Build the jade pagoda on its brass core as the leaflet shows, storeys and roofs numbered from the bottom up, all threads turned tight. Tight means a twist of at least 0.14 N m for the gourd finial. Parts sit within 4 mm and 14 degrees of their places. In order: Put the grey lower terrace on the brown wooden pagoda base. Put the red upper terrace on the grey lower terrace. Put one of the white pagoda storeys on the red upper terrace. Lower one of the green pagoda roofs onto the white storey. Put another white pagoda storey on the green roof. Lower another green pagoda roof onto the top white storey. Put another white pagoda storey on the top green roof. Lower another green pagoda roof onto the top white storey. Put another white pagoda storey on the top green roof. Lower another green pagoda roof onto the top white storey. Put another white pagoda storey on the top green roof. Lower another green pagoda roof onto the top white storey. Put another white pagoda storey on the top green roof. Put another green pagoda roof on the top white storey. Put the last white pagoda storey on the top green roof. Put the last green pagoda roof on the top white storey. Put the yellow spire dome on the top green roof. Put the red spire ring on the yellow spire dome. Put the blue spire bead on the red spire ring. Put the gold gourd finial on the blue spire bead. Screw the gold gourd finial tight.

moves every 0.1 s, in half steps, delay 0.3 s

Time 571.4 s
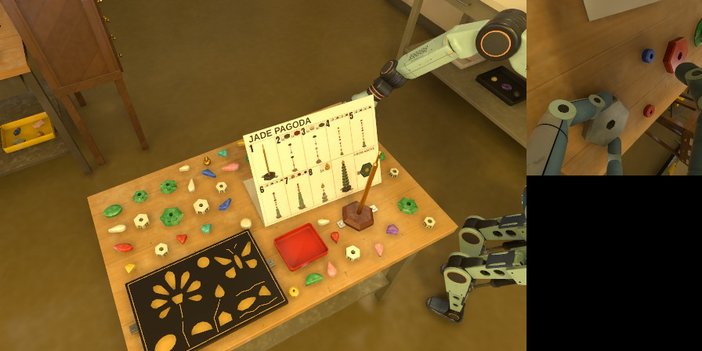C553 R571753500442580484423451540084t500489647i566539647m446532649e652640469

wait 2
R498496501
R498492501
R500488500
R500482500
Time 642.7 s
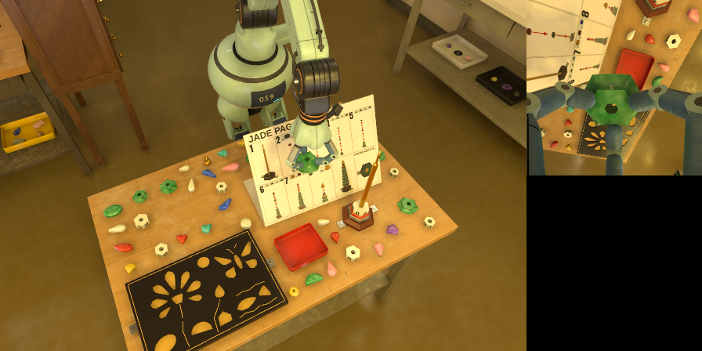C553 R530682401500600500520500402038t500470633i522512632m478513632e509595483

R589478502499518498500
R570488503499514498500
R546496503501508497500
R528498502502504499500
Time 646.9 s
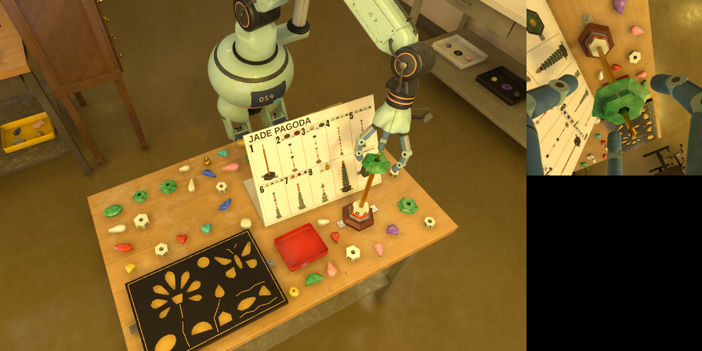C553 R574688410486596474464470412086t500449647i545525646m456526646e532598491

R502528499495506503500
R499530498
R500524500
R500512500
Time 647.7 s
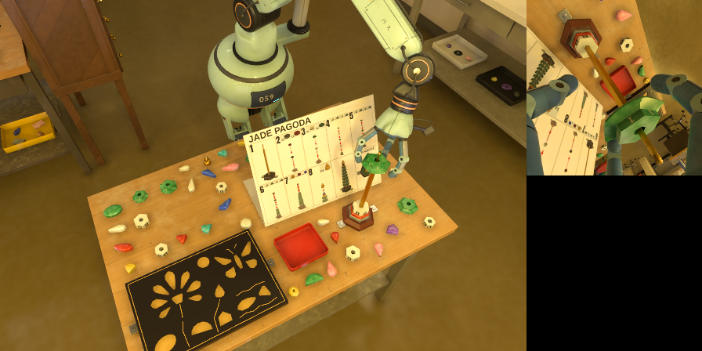C553 R575695410476589462452455425086t500449647i545525646m456526646e537601491

Rt500504499i498499500m502499500
Rt500505500i493496500m507496500
Rt500505498i496498499m504497499
Rt500505498i496498499m504497499
Rt500505496i495498495m505497495
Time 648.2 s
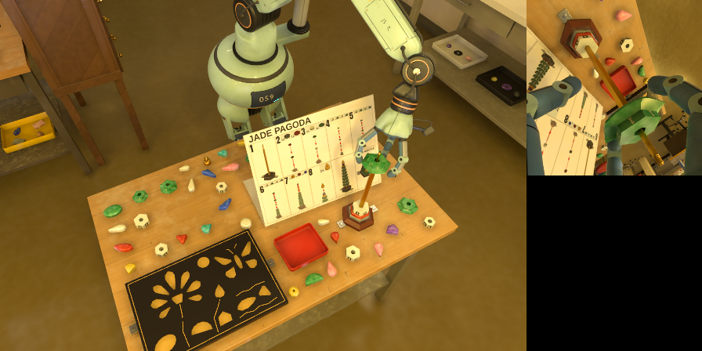C553 R575696410476589462452455425079t500453646i542524646m458524646e537601491

Rt500503500i496498499m504498499
Rt500506499i492496498m508496498
Rt500508499i489494498m511494498
R500498500
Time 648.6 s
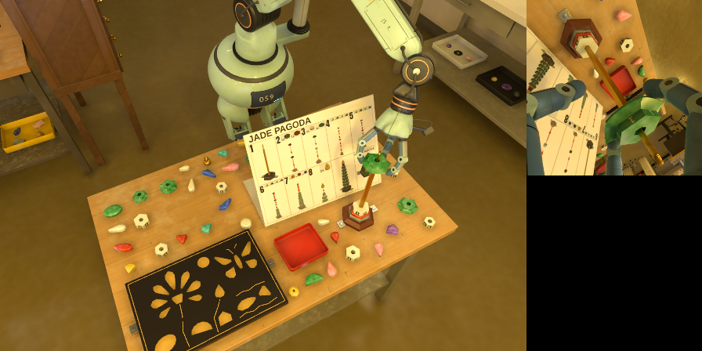C553 R575696410476589462452455425066t500459643i536521644m464520644e537601491

R498496501t500504498
R498494501i495498498m504498498
R500494500500502500500t500501499
R504496498500516500500t500493500i506505499m493505500
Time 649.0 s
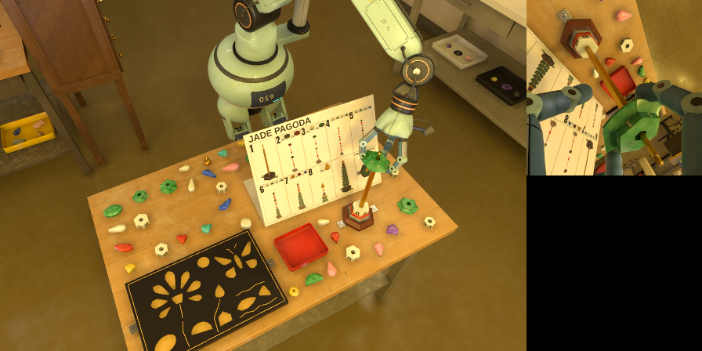C553 R575696410476589462452455425050t500467643i529516643m472515642e537601491

R505498497500530500500i507506499m491507500
R507500497500536500500i507507499m491507500
R506500495500538500500i505505499m493505500
R506500495500538500500
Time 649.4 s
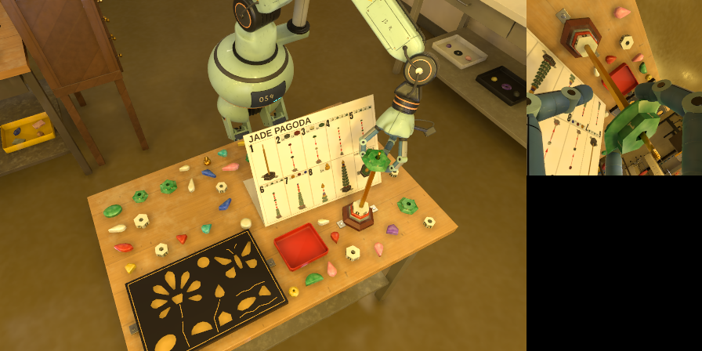C553 R575695410473589464446455429054t500465642i531517642m470516641e538601491

R506502493500536500500m499502500
R504506494500532500500i499501500m501501500
R502512495500526500500i498500500m502500500
R501518497500516500500i498499501m502499500
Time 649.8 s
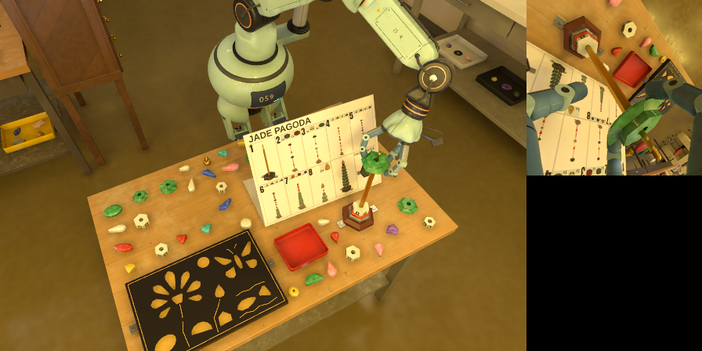C553 R576695409464589473428455447069t500461642i538522641m461522642e542609487

R500526500i497499501m503498500
R500540500i498498501m503498500
R502552499i497498500m503498500
R502566499
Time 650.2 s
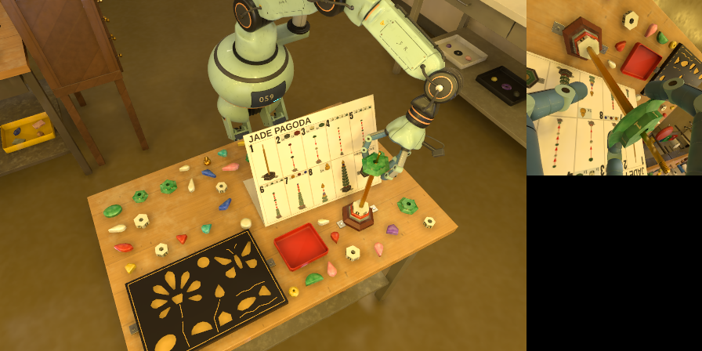C553 R576698408460589480421455459068t500461642i537522641m463522642e545617483

R500574500m503499500
R500576500i498499500m503499500
R499572498
R499566498i498499499m503499499
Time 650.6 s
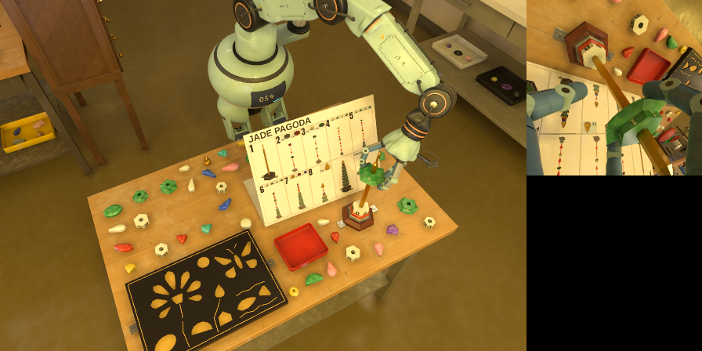C553 R576710409460589480421455459065t500461642i535520642m464520642e547621481

R500558500
R502550499
R502544499
R500540500i500501500
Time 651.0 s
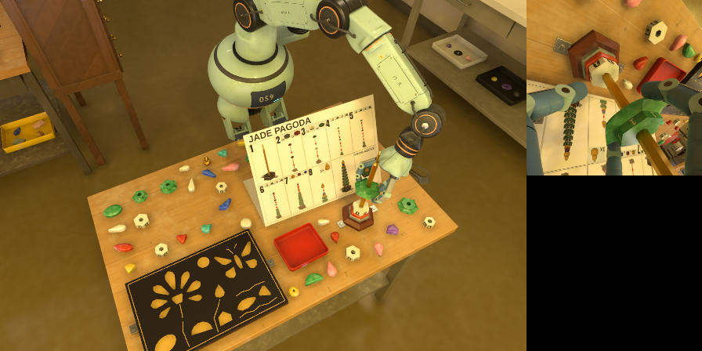C553 R576726408460589480421455459063t500461642i534519642m465520642e549629479

R500536500
R500530500i501501501
R500528500
R500524500i501500500m502501500
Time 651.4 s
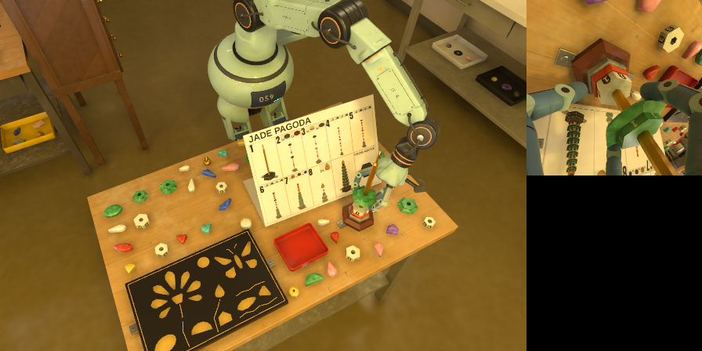C553 R576735408460589480421455459062t500461642i533519641m466519641e550635477

R500520500
R500518500m501501500
R500518500
R501516497
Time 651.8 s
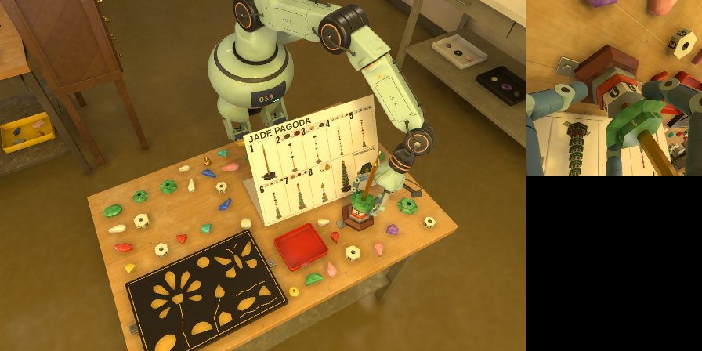C553 R576741409460589480421455459063t500461642i534520642m466520641e551640476

R501512497
R500512500m501500500
R501510502
R506506504
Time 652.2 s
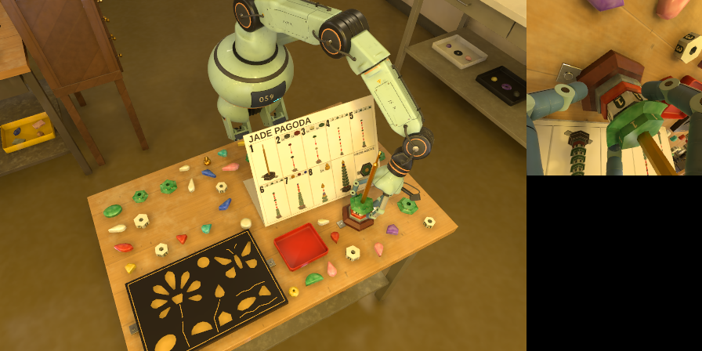C553 R576745408460589479421455459063t500461642i535520641m466520641e551642476

R511500506
R519496509
R526494512
R529486515
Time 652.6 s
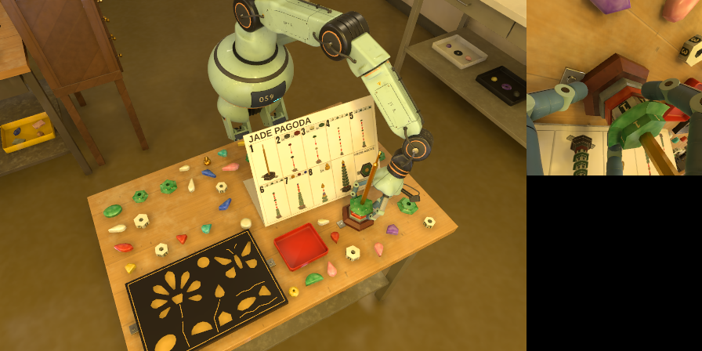C553 R577747409460589479421455459063t500461642i535520641m466520641e552644476

R530478517m501500500
R530470517m501500500
R529468515m499500500
R518480509
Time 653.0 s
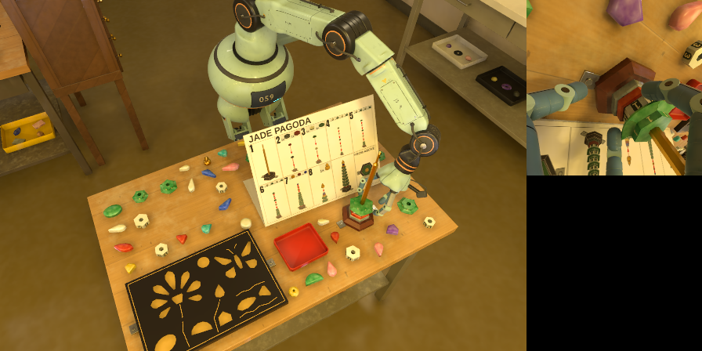C553 R583744412460589479421455459063t500461642i535520641m466520642e554645478

hold
R500500500
hold
R501498502t500494505i505503505m495503505
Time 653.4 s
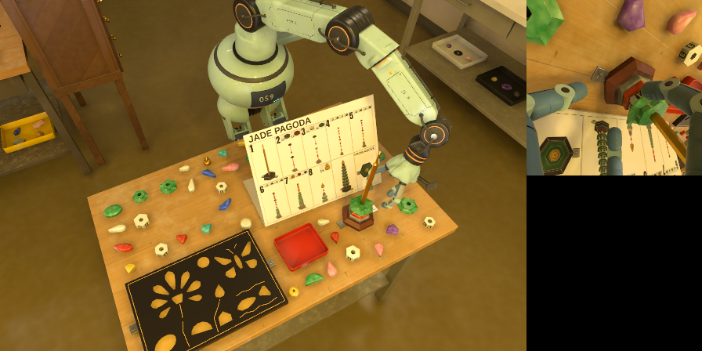C553 R587739414460589479421455459063t500461642i535520641m466520642e556643480

R506488504t500482505i515509505m485509505
R514472507498502501500t500482504i515509504m485509504
R519450509498506501500m489506501
R522428509497508499500
R520404510497508499500
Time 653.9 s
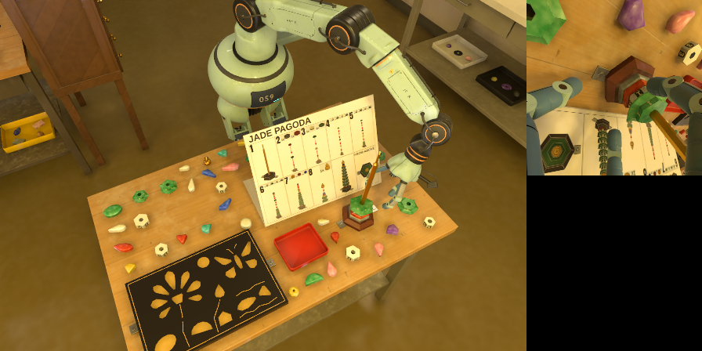C553 R588737415460589479421455459084t500450647i543525646m457525646e556642480

R516386510497510499500
R508376507496512500500
R500372504496514500500
R490372502496516500500
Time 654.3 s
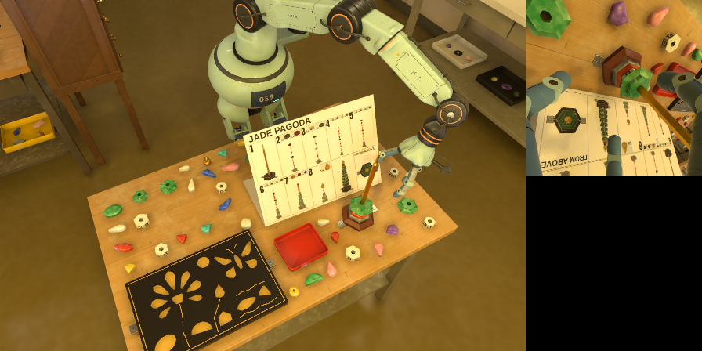C553 R593720417459589480418454465100t500442647i550529646m450529646e557636483

R479374499496516500500
R465376496496514500500
R451382494496514502500
R435392493496516502500
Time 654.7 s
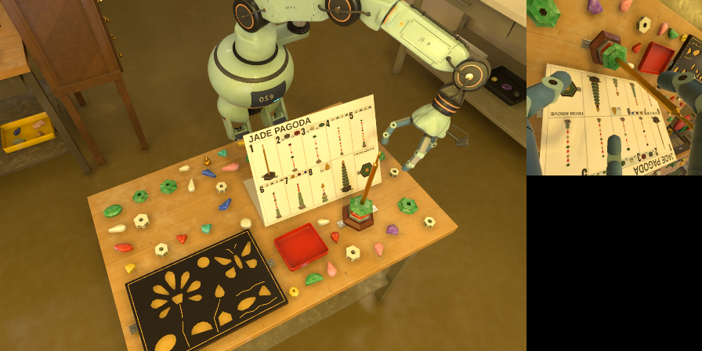C553 R592692417458589480415454475101t500442647i550529646m449529646e555625486

R420404489496518500500
R402422484494518501500
R390444483495516503500
R381464481495516503500
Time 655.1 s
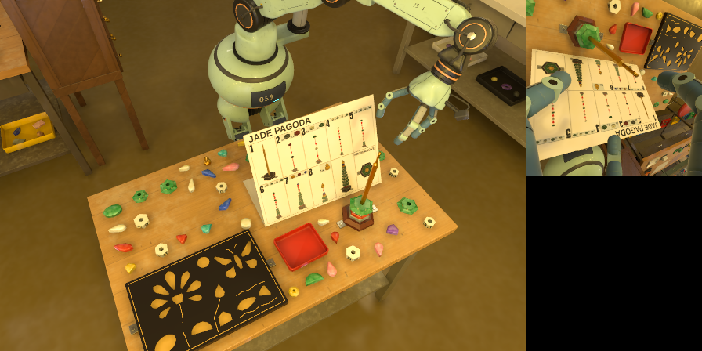C553 R580667416456588482412454487101t500442647i550529646m449529646e547613488

R375484479494516501500
R376504481494518501500
R376518481495518503500
R378528480495516503500
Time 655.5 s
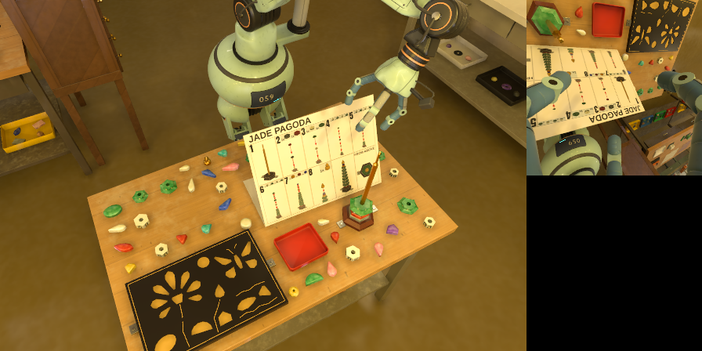C553 R556656412454587484412453500101t500442647i550529646m449529646e534599490

R381536481495516503500
R383544482495518503500
R385552481495518503500
R388556482495516503500
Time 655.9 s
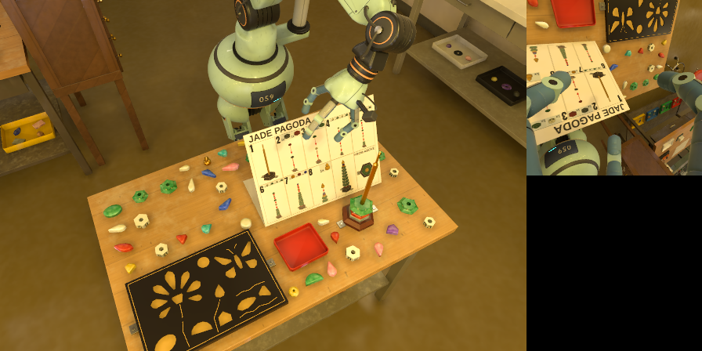C553 R528661408451586486413453513101t500442647i550529646m449529646e521591492

R390560483495516503500
R392564482493516503500
R392568482493516503500
R393570484495516503500
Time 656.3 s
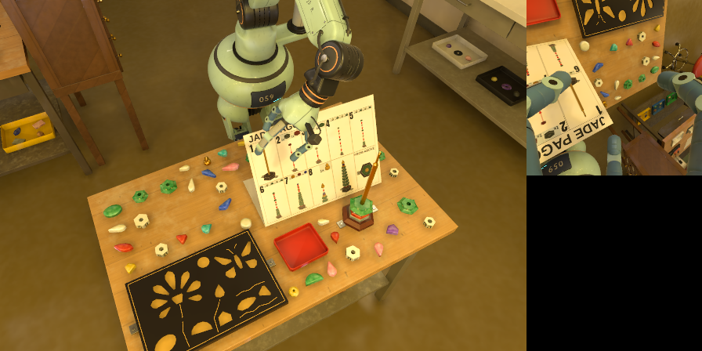C553 R503672404448585490416452527101t500442647i550529646m449529646e512590489

R396572485495516503500
R397574482493516503500
R397576482493514503500
R397578484495514504500
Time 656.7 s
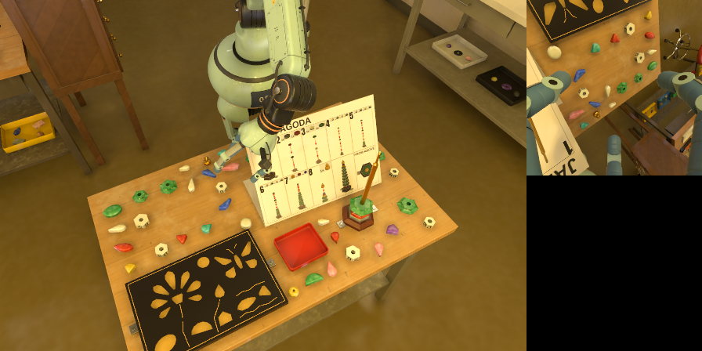C553 R479687400446584493421452539101t500442647i550529646m449529646e505595483

R399580483495514504500
R404582483495514503500
R402582484495514504500
R402584484495514504500
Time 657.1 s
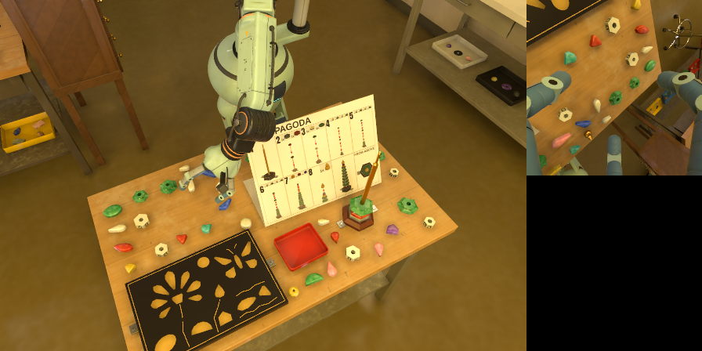C553 R457704397443582497428452550101t500442647i550529646m449529646e497604473

R405584485495512504500
R407584486495510504500
R412580486495510504500
R423568487495508503500
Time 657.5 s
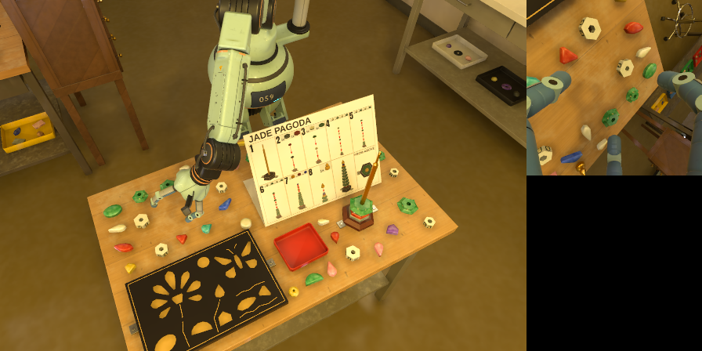C553 R435722394441581501435452559101t500442647i550529646m449529646e486618463

R438554491496506502500
R459536493497504504500
R471524496
R488512497498500501500
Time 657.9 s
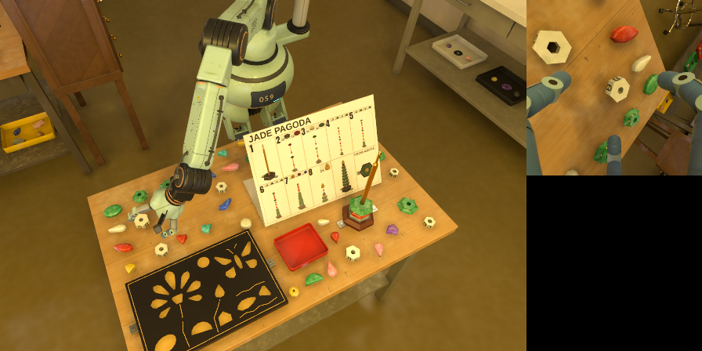C553 R417738392440580504441452565101t500442647i550529646m449529646e475636457

hold
R500500500
hold
Rt500512500i508504500m499501500
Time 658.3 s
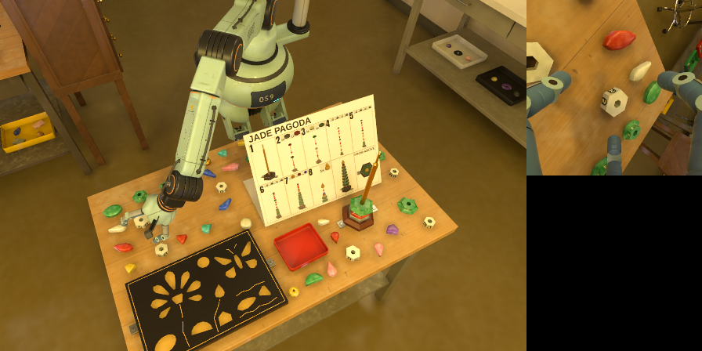C553 R412743391439579504442452566101t500442647i550529646m449529646e471643456

Rt500520500i507504500
Rt500511503i506504500
Rt500509503i505503500
Rt500509503i505503500
Rt500513501
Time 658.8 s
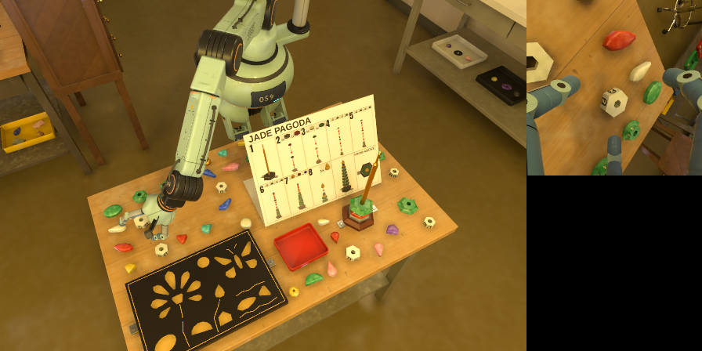C553 R412743391439579504442452566097t500455647i556532647m449530646e471643456

Rt500515500i504502500
Rt500516498i504502500
Rt500516498i504502500
Rt500516497i503502500
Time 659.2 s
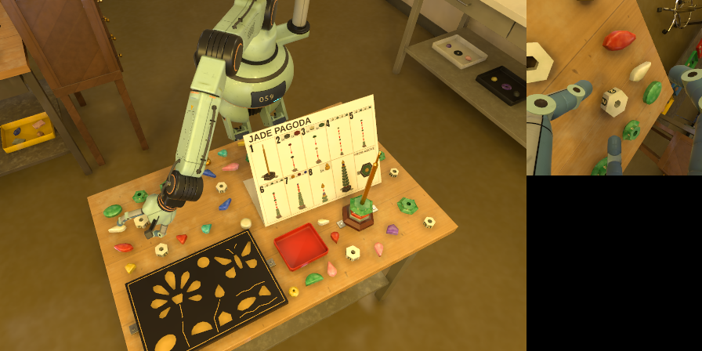C553 R412743391439579504442452566093t500467650i561535647m449530646e471643456

hold
hold
R487510506
R475520512500498500500
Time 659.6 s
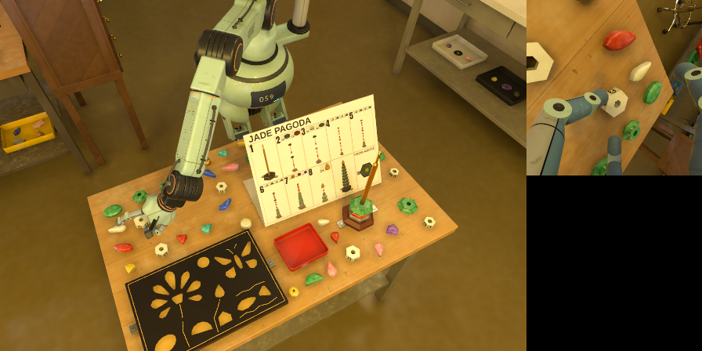C553 R412743391439579504442452566084t500486648i566538647m449530646e471643456

R471528514
R476526509
R479524508
R482522504
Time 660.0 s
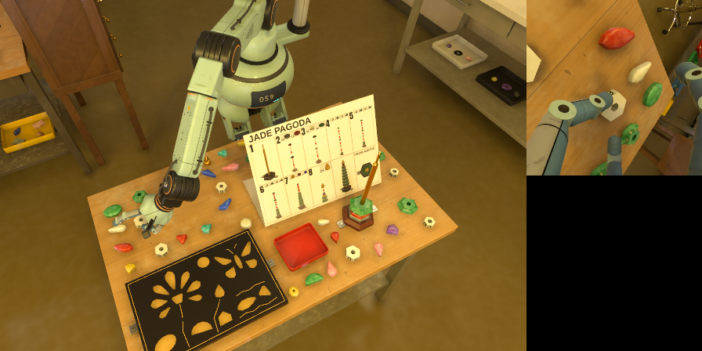C553 R409746393439579504442452566082t500490647i566538647m449530646e470644457

R486518502
R490512502
R495508503
R496506502
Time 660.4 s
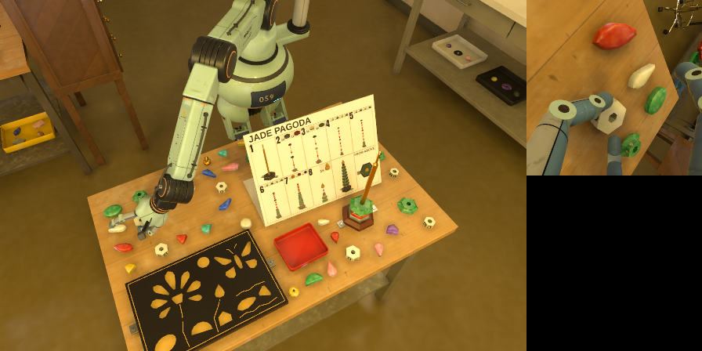C553 R404751394439579504442452566082t500490647i566538647m449530646e467648457

hold
hold
hold
Rm515491500
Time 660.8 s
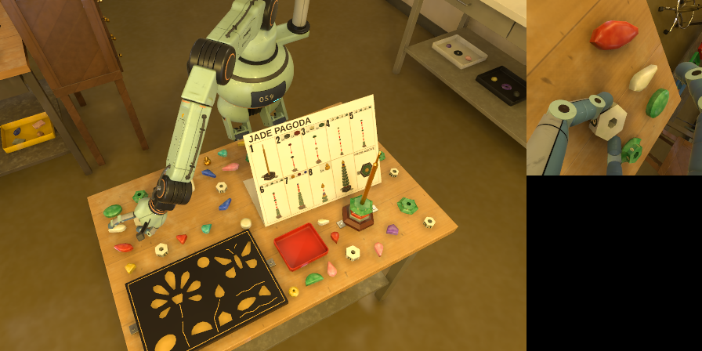C553 R403753394439579504442452566082t500490647i566538647m449530646e466650457

Rm514491500
Rm514492500
Rt500501500m512493500
Rt500502499m513492499
Rt500503498
Rt500505497
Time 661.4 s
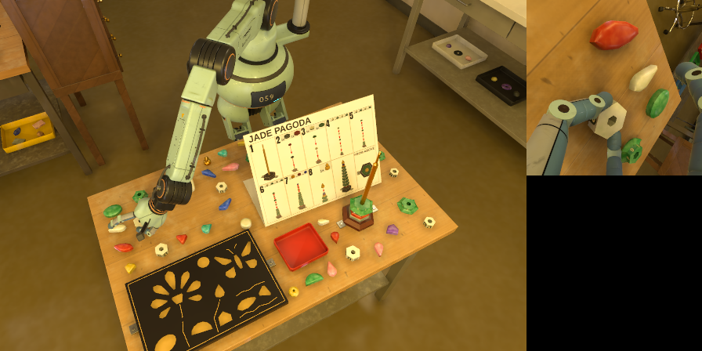C553 R403753394439579504442452566074t500489647i566538647m459524647e466650457

Rt500507496
Rt500508496
Rt500509496
R500500500
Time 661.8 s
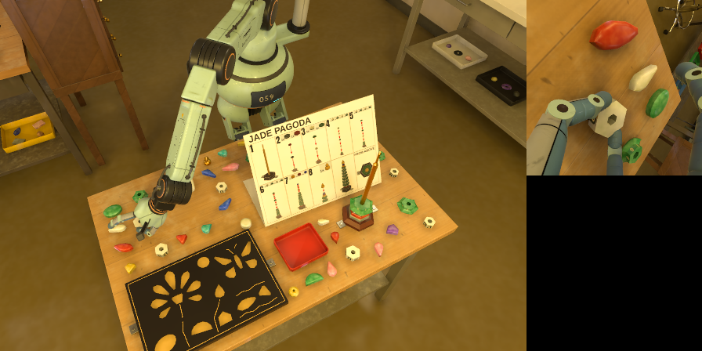C553 R403752394439579504442452566073t500488647i566538647m461523647e466650457

hold
hold
R500496500
R500494500
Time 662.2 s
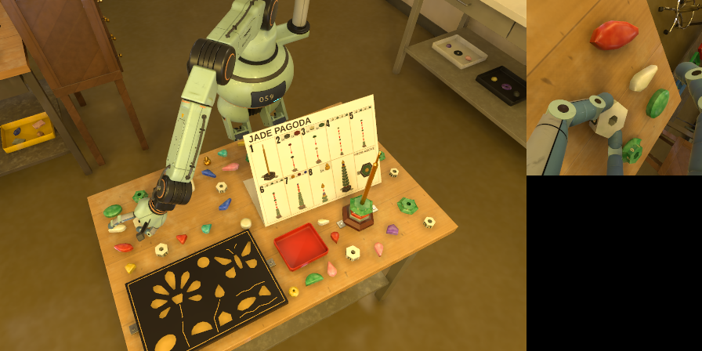C553 R403753394439579504442452566072t500491646i566538647m461524648e466650457

R500488500
R500482500
R500474500
R503464501
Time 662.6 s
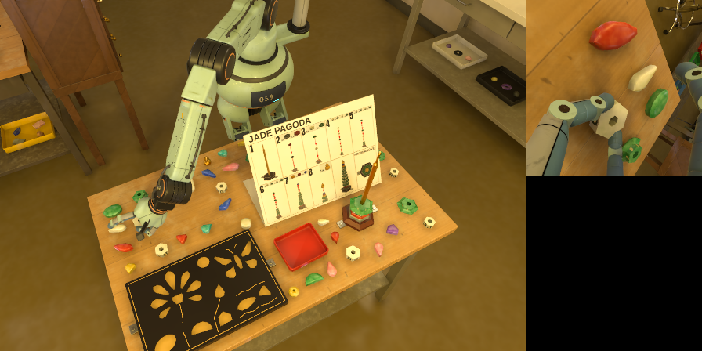C553 R403752394439579504442452566072t500491646i566538647m460525648e466649457

R510448502500494500500
R524434504502488499500
R551422505500484500500
R577420508500480500500
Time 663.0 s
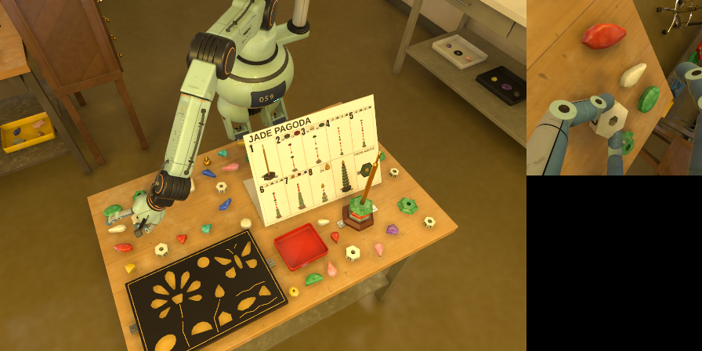C553 R403746394439579503441452566072t500491646i566538647m460525648e466644457

R594424511503474501500
R605428512503472501500
R610434512500472500500
R612438512500470500500
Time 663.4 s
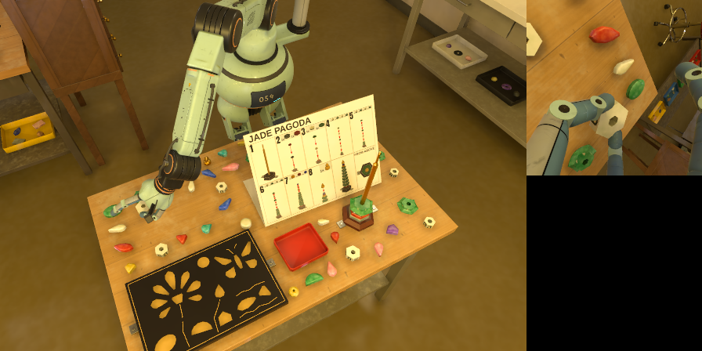C553 R411733395439579497435453560072t500491646i566538647m460525648e473625462

R614444513502468499500
R616446512502468499500
R619446513502466499500
R619448513502466499500
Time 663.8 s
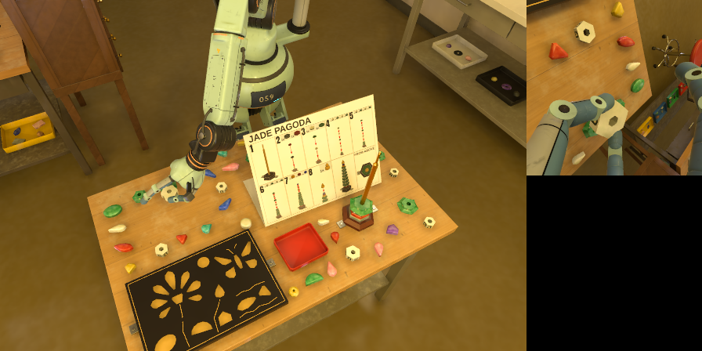C553 R437716398441579482423452542072t500491646i566538647m460525648e487606471

R619452513502466499500
R619454513502464499500
R618454511501464497500
R621454512501464497500
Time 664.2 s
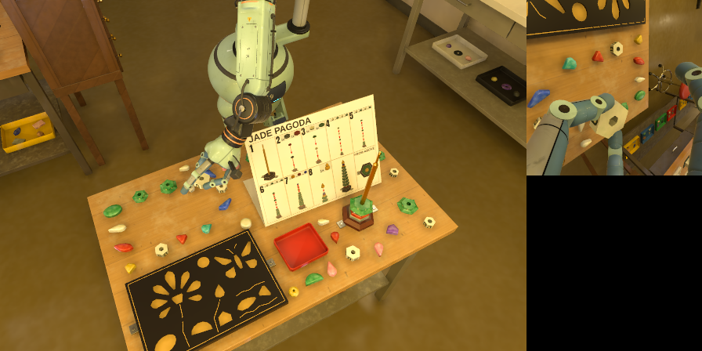C553 R463704400448579468415452521072t500491646i566538647m460525648e498593483

R621456512500464500500
R622456511500464500500
R622456511502466499500
R621458509502466499500
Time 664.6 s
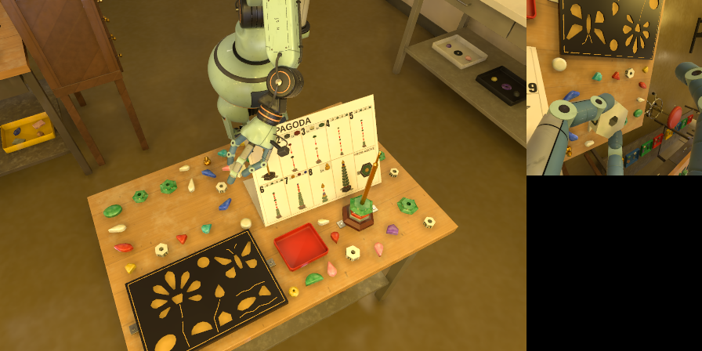C553 R489694403458579456412452497072t500491646i566538647m460525648e505585495

R621460507500466500500
R624460510500466500500
R624462510501468497500
R623462508501470497500
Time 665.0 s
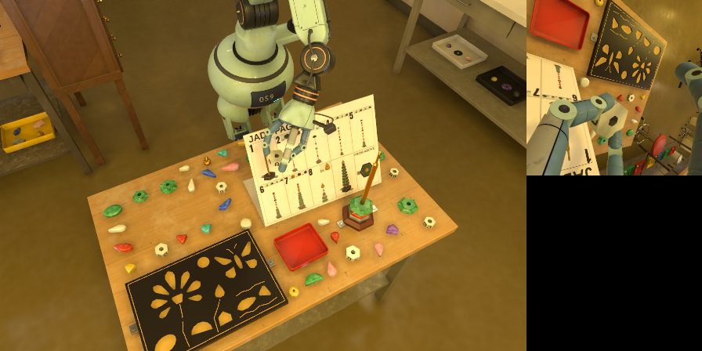C553 R515684406471579447416452475072t500491646i566538647m460525648e510581503

R620466506500472500500
R615472505500474500500
R599478504501478497500
R582484501501482497500
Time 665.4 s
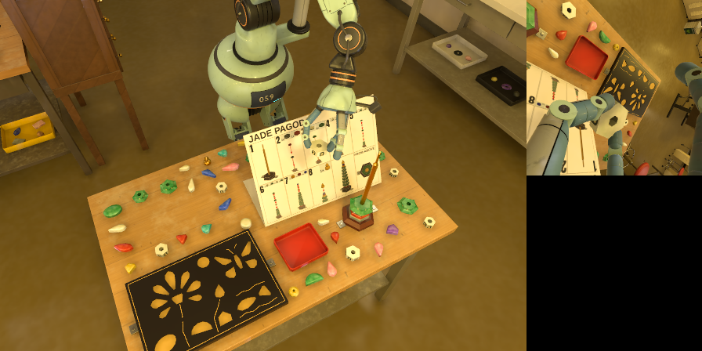C553 R542676408484579441424452455072t500492646i566538647m460525648e514580508

R557492500500488500500
R537498498500492500500
R520500500
hold
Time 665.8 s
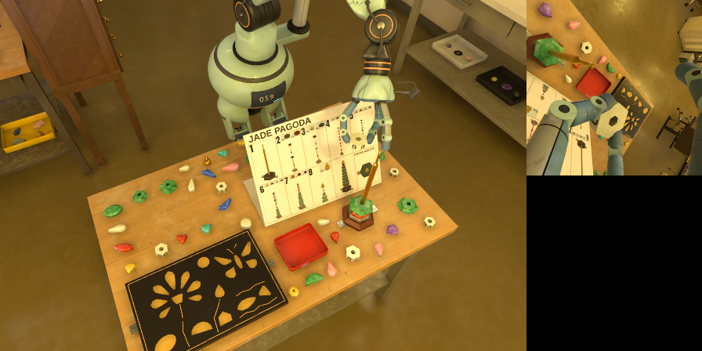C553 R564671409494580440433452443072t500492646i566538647m460525648e519582507

R500500500499500498500
R497500499
hold
hold
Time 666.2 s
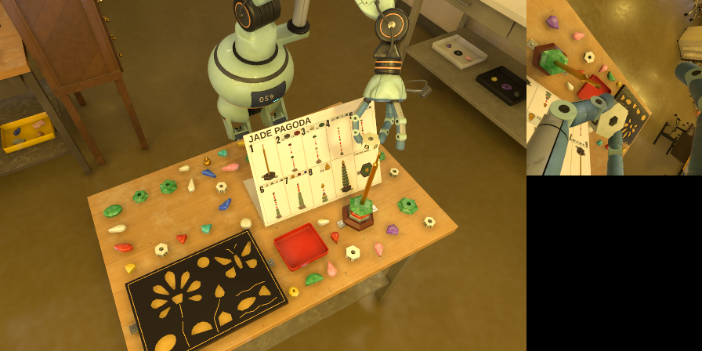C553 R570671408496580440435452441072t500492646i566538647m460525648e521583506

hold
R512502497501502502500
R523504492504502503500
R530508488504504503500
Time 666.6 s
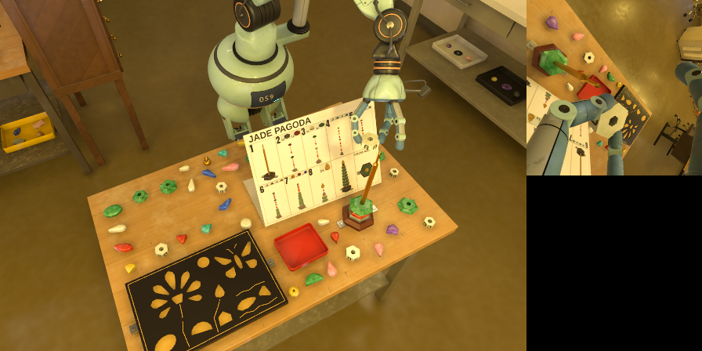C553 R569671408497579439434453441072t500492646i566538647m460525648e521583506

R530512488504504503500
R524512491
R515514495501502502500
R505516497
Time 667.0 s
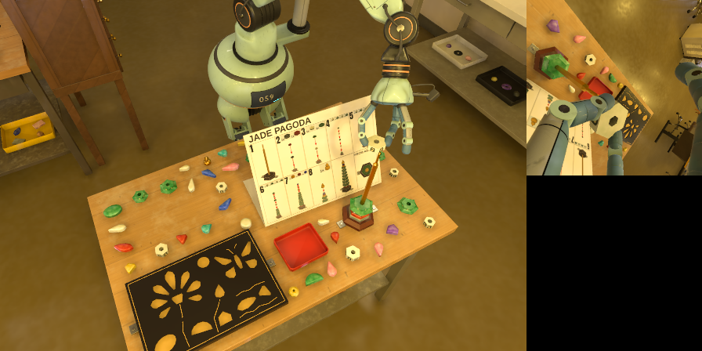C553 R574672407494581441434453442072t500492646i566538647m460525648e524585504

R502520499
R500526500
R500532500
R500536500
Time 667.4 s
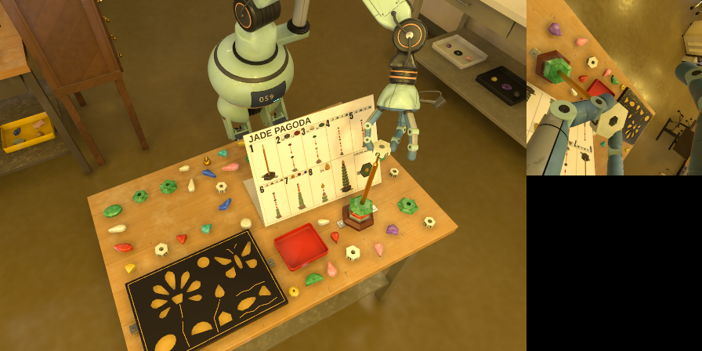C553 R577675405492581442434452442072t500492646i566538647m460525648e528589501

R500538500
R500534500
R500528500
R500522500
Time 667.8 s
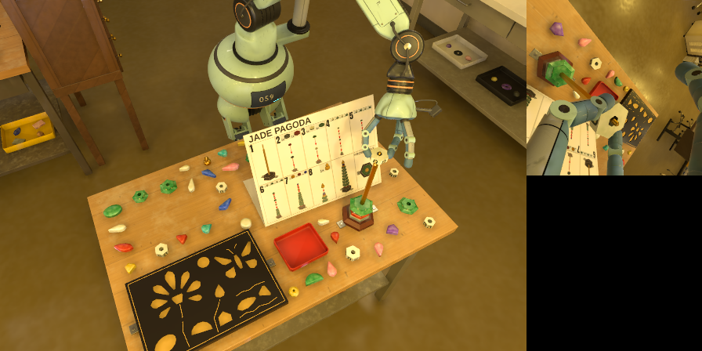C553 R577682405492581442434452442072t500492646i566538647m460525648e530590499

R500522500
R500524500
R500526500
R502524499
